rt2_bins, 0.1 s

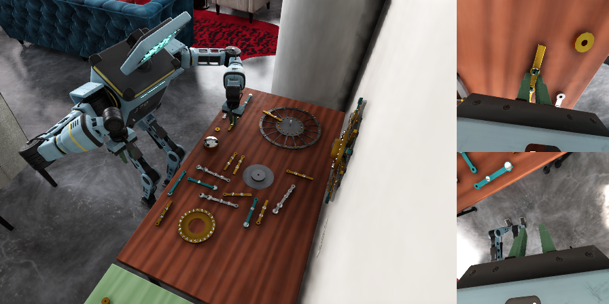R 356 -344 198, 1 0 -100, 0 -100 0, 26. L 477 251 12, 1 0 -100, -98 -20 -1, 11. Base. Camera 1160 -760 1120, -39 55 -74, 82 58 0

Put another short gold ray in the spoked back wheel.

0 128 128 128 128 128 128 195 128 128 134 128 128 128 255 128 128 128
